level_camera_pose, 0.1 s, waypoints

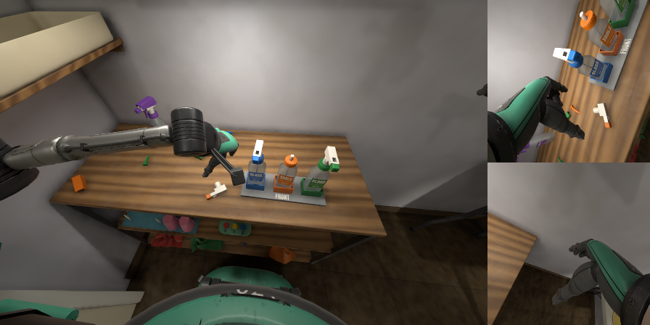R 543 195 307, 0 100 0, 28 0 96, 96, tips 15 -12 123, 21 106 124, 4 106 125, -13 107 122, -28 104 102. L -73 370 296, -31 94 14, -62 -9 -78, 65, tips 15 8 124, 15 -100 126, 6 -44 74, -10 -40 66, -21 -39 60. Base. Camera 546, -1 78 62, 100 1 0
R636549327500600500528500596096t500500500i500500500m500500500r500500500l500500500 L482592324469594514438491422065t500500500i500500500m500500500r500500500l500500500 B500500500

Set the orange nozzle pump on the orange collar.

L477609322454570555425503434065i500499499l499500499
